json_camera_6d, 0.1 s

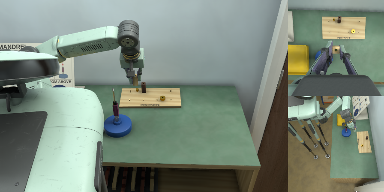R -35 -75 1138, 6 50 86, 100 -1 -6, 18. Base. Camera 830, -4 -79 -61
{"arm": {"position": [-0.035, -0.075, 1.138], "rotation": [0.024, -0.864, 0.502, 0.998, -0.010, -0.064], "gripper": 0.018}, "base": [0.000, 0.000, 0.000]}

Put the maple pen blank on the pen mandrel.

{"arm": {"position": [-0.072, -0.072, 1.098], "rotation": [0.024, -0.860, 0.511, 0.998, -0.005, -0.057], "gripper": 0.000}, "base": [0.000, 0.000, 0.000]}
